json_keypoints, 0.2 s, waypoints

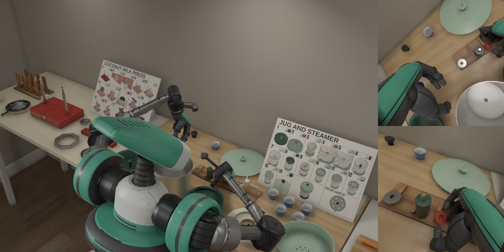R 569 42 6, 1 41 -91, 100 0 1, 24, tips 17 20 107, 17 74 108, 7 43 74, -10 40 66, -22 39 60. L 523 217 182, -48 0 -88, -88 1 48, 34, tips 15 -22 124, 24 -71 125, 7 -71 125, -10 -40 66, -21 -39 60. Base. Camera -666 -752 1234, 67 51 -54, 60 -80 -2
{"right": {"points": [567.7, -6.5, 115.9, 546.7, 42.4, 6.2, 590.4, 42.4, 6.5], "thumb": [16.7, 19.8, 106.5], "index": [16.5, 73.8, 107.6], "middle": [6.6, 43.3, 74.1], "ring": [-9.7, 40.2, 65.9], "little": [-21.6, 38.9, 59.9]}, "left": {"points": [580.3, 216.5, 287.8, 499.1, 216.7, 195.4, 546.4, 216.3, 169.6], "thumb": [14.8, -22.3, 124.3], "index": [23.8, -71.3, 125.2], "middle": [6.7, -70.9, 125.1], "ring": [-10.1, -40.4, 66.1], "little": [-21.0, -39.4, 59.6]}, "base": [0.0, 0.0, 0.000]}

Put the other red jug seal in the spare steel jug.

{"right": {"points": [567.2, -7.2, 109.5, 546.3, 41.7, -0.2, 589.8, 41.8, 0.1], "thumb": [17.1, 19.2, 106.3], "index": [16.5, 73.9, 107.5], "middle": [6.6, 43.2, 73.6], "ring": [-9.8, 40.2, 65.8], "little": [-21.2, 38.9, 59.2]}, "left": {"points": [580.3, 216.6, 287.7, 499.1, 216.7, 195.3, 546.4, 216.4, 169.5], "thumb": [15.4, -21.8, 123.8], "index": [23.8, -71.4, 125.1], "middle": [6.8, -71.1, 125.1], "ring": [-10.2, -40.8, 66.2], "little": [-21.5, -38.9, 60.2]}, "base": [0.1, 0.1, 0.000]}
